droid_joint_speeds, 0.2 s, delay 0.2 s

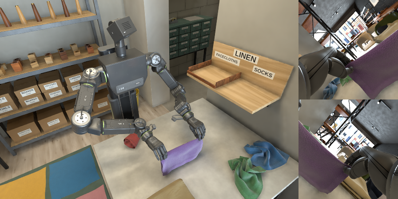R joints 72 34 -102 105 -6 -63 99, 593 -51 138, 53 9 -84, 83 14 54, 3, tips 14 35 102, 18 50 105, 3 50 105, -11 46 102, -23 47 92. L joints 18 29 -29 110 -8 -53 44, 595 178 137, 54 -1 -84, -84 0 -54, 3, tips 14 -35 102, 18 -52 106, 4 -50 105, -11 -45 102, -23 -46 92. Torso joints 716. Base. Camera 1081 -342 907, -73 36 -58, 49 87 -8

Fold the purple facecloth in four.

[-0.24, 0.02, -0.06, 0.10, -0.30, -0.15, 0.12, 1.00, 0.000, 0.000, 0.000, 0.000, 0.000, 0.000, 0.000, 0.000, 0.000, 0.000, 0.000, 0.000, 0.000, 0.000, 0.000, -0.37, 0.03, 0.05, 0.10, -0.24, 0.23, 0.13, 1.00, 0.000, 0.000, 0.000, 0.000, 0.000, 0.000, 0.000, 0.000, 0.000, 0.000, 0.000, 0.000, 0.000, 0.000, 0.000, 0.000, 0.000, 0.000, 0.00]
